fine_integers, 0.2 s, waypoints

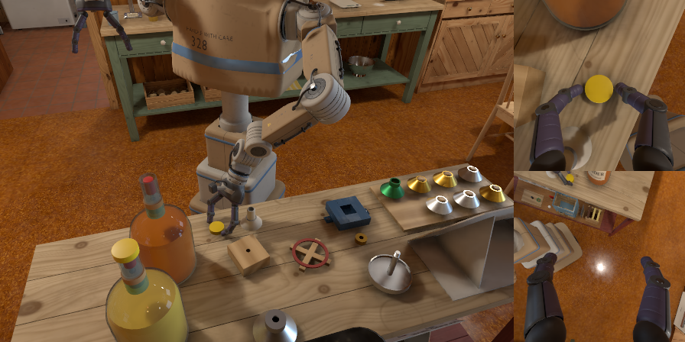R 302 -262 1184, 32 29 -90, 83 -54 12, 126, tips 0 -74 146, 0 74 147. L 432 182 776, 48 -18 -86, -35 -94 0, 49, tips 0 33 146, 0 -33 146. Base. Camera 1010 607 1549, -69 -36 -63, -46 89 1
30235,-26164,118370,-25921,-14485,-6617,12610,0,-7438,14612,0,7363,14674,43158,18212,77568,28968,-5170,8006,4921,0,3255,14591,0,-3326,14628,0,0,0

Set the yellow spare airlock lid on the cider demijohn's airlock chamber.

30278,-26116,118369,-25925,-14490,-6622,12610,0,-7436,14613,0,7360,14675,43223,18218,78144,28974,-5175,7993,2611,0,2511,14598,0,-2667,14632,-2,6,2
